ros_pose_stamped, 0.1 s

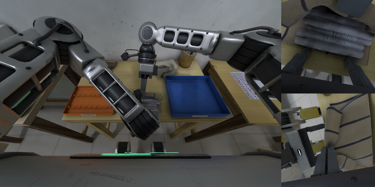R 338 -9 114, -54 10 -84, 84 -1 -54, 2. L 286 -10 18, 50 0 -86, 0 -100 0, 80. Base. Head 0 56. Camera 111 0 440, 56 0 -83, 0 -100 0
right_pose: {position: {x: 0.3380, y: -0.0090, z: 0.1137}, orientation: {x: -0.691, y: -0.664, z: 0.167, w: 0.233}}
right_gripper: {position: 0.0019}
left_pose: {position: {x: 0.2855, y: -0.0098, z: 0.0180}, orientation: {x: -0.965, y: 0.001, z: -0.261, w: 0.001}}
left_gripper: {position: 0.0798}
base: {forward: 0.0000, left: 0.0000, turn_left: 0.000}
head: {pan: -0.001, tilt: 0.980}

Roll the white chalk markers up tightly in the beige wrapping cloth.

right_pose: {position: {x: 0.3508, y: -0.0084, z: 0.1254}, orientation: {x: -0.695, y: -0.681, z: 0.146, w: 0.178}}
right_gripper: {position: 0.0000}
left_pose: {position: {x: 0.2872, y: -0.0098, z: 0.0174}, orientation: {x: -0.973, y: 0.001, z: -0.231, w: 0.001}}
head: {pan: -0.003, tilt: 0.978}
